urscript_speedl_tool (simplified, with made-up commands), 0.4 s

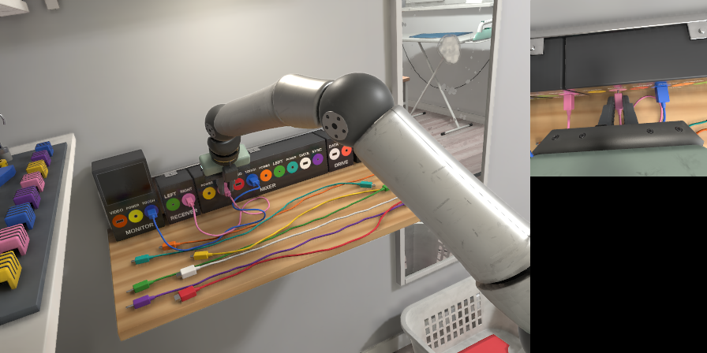R -164 416 911, -19 87 45, 92 0 39, 14. Base. Camera 482, -6 40 91, 99 15 0

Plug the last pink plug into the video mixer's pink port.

speedl(in_tool([0.024, 0.000, 0.014, 0.00, 0.00, 0.00]), a=5)
rq_move(255)
set_base([0.000, 0.000, 0.000])
